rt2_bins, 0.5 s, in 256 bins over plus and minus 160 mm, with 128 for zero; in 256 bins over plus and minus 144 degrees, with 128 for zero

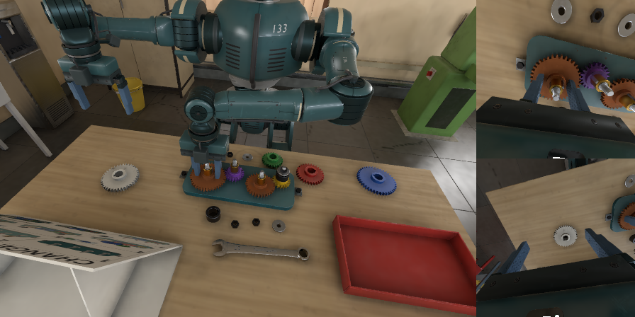R 366 -347 182, 0 0 -100, -1 100 0, 110. L 414 -81 39, 0 0 -100, 0 100 0, 46. Base. Camera 822 56 502, -71 -10 -69, -16 99 3

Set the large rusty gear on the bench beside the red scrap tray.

0 128 128 128 128 128 128 0 128 128 131 128 128 128 198 128 128 128
